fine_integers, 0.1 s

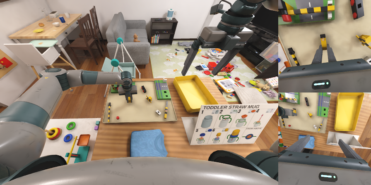R 443 -278 421, 0 0 -100, 0 -100 0, 128. L 539 67 39, 1 0 -100, 7 -100 0, 19. Camera 130 -3 694, 60 -1 -80, -2 -100 0
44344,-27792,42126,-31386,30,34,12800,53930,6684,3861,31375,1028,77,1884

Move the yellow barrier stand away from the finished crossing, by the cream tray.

44361,-27765,42131,-31399,33,14,12800,50979,9291,3781,31075,-4436,53,6
